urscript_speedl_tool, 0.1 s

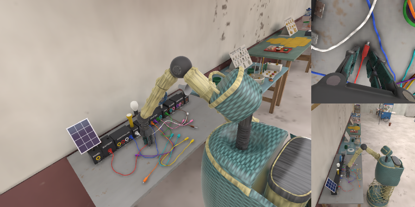R -191 957 1002, 1 100 0, 79 0 -61, 31. Base. Camera 976, -7 52 85, 99 14 0

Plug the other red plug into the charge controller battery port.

speedl(in_tool([0.000, 0.000, 0.000, 0.00, 0.00, 0.00]), a=5)
rq_move(255)
set_base([0.000, 0.000, 0.00])
